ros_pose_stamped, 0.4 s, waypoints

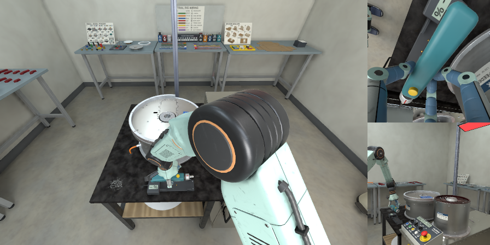R 402 261 78, 19 -10 -98, 98 1 19, 23, tips 0 -33 146, 8 11 142, -8 11 142. Base. Head -1 43. Camera 58 209 737, 74 -1 -68, -2 -100 0
pose: {position: {x: 0.4018, y: 0.2614, z: 0.0776}, orientation: {x: 0.701, y: 0.705, z: 0.030, w: 0.104}}
gripper: {position: 0.0235}
thumb: {thumb_x: 0.0000, thumb_y: -0.0326, thumb_z: 0.1462}
index: {index_x: 0.0080, index_y: 0.0106, index_z: 0.1415}
middle: {middle_x: -0.0078, middle_y: 0.0108, middle_z: 0.1416}
base: {forward: 0.0000, left: 0.0000, turn_left: 0.000}
head: {pan: -0.016, tilt: 0.743}

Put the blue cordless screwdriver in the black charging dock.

pose: {position: {x: 0.4114, y: 0.2333, z: 0.0411}, orientation: {x: 0.704, y: 0.709, z: -0.026, w: 0.043}}
gripper: {position: 0.0090}
thumb: {thumb_x: 0.0000, thumb_y: 0.0060, thumb_z: 0.1245}
index: {index_x: 0.0106, index_y: -0.0143, index_z: 0.1342}
middle: {middle_x: -0.0094, middle_y: -0.0141, middle_z: 0.1342}
base: {forward: -0.0001, left: 0.0002, turn_left: 0.000}
head: {pan: -0.017, tilt: 0.742}
